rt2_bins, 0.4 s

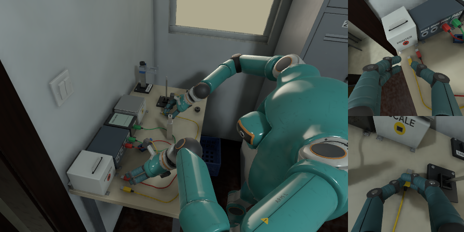R 504 -237 21, 68 -4 -73, 25 -93 29, 0, tips 0 -9 144, 12 -2 142, -12 14 148. L 493 212 126, 69 -4 -72, -35 -89 -29, 20, tips 0 19 146, 12 -18 147, -12 -18 147. Base. Camera 300 606 745, 15 -74 -65, -97 -23 4

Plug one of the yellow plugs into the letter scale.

0 130 131 144 126 127 126 255 128 128 128 128 128 128 128 128 128 128 128 128 128 128 128 214 128 128 128 128 128 128 128 128 128 128 128 128
